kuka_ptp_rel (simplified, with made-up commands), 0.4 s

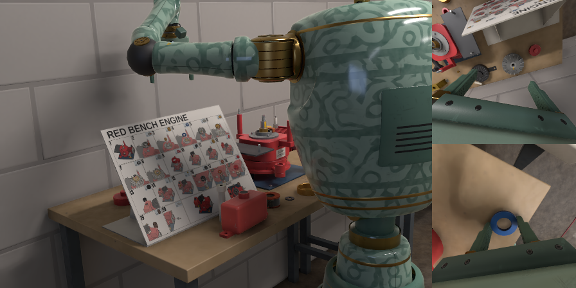R joints 62 47 -61 56 97 -92 56, 550 -455 774, 0 0 -100, -39 -92 0, 53. L joints 99 64 -64 95 160 -157 99, 471 403 1112, 0 0 -100, 0 100 0, 110. Torso joints 301. Base. Camera -992 683 1263, 94 -26 -24, -28 -96 -5

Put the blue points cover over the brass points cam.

R: PTP_REL {A1 0.34, A2 0.33, A3 0.02, A4 0.65, A5 0.41, A6 -0.83, A7 0.41}
R: GRIP(43.2)
